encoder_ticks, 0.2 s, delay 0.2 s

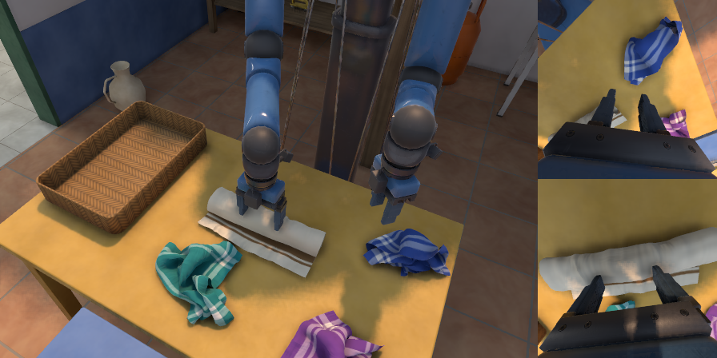R joints -28 17 74 0 -92 28, 486 2 59, 0 0 -100, 0 100 0, 84. L joints 7 -2 115 0 -113 -52, 408 254 152, 0 0 -100, 71 71 0, 41. Torso joints 763. Base. Camera 1006 291 810, -61 -32 -72, -48 88 2
1728,2245,2891,2051,1005,2365,84,2126,2026,3361,2050,758,1460,41,763,0,0,2048

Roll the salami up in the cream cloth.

1738,2273,2848,2051,1023,2354,84,2126,2026,3361,2050,758,1460,41,763,0,0,2048
